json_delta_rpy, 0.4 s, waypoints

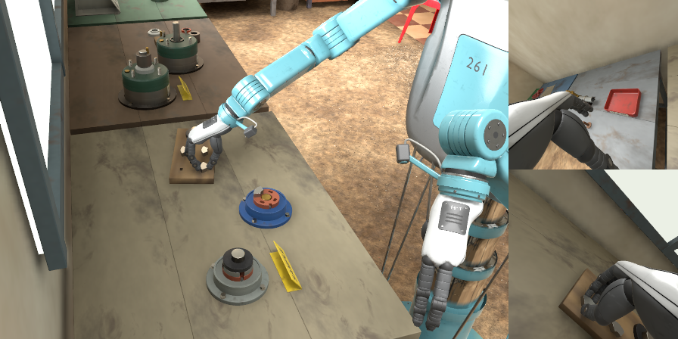R 435 -497 33, 4 -3 -100, 83 -55 5, 12, tips 15 33 124, 21 60 125, 4 59 125. L 464 166 221, 0 0 -100, -81 -59 0, 96, tips 15 12 123, 21 -106 124, 4 -106 125. Base. Camera 958 412 760, -49 -65 -58, -81 58 3

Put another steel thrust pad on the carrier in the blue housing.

{"right": {"position": {"x": 0.3, "y": -0.7, "z": 5.0}, "grip": 0.00, "thumb": {"thumb_x": 0.8, "thumb_y": 5.5, "thumb_z": -1.4}, "index": {"index_x": -0.6, "index_y": -3.4, "index_z": -1.4}, "middle": {"middle_x": 0.1, "middle_y": -2.0, "middle_z": -1.2}}, "left": {"position": {"x": 0.0, "y": -0.1, "z": 0.0}}}
